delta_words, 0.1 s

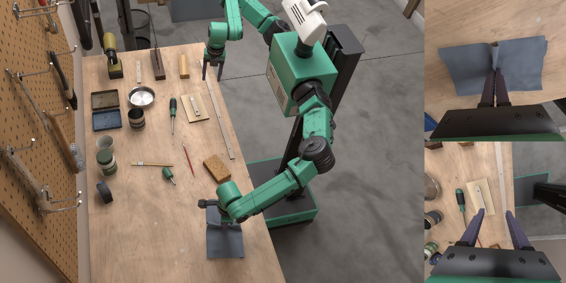R 33 1082 1130, -7 100 0, 100 7 -2, 50. L 85 1238 551, 0 100 0, -1 0 100, 3. Camera 2134, 3 80 60, 100 -3 0

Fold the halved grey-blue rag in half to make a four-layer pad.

R right 0 L up 8 tipnear 1 close 3
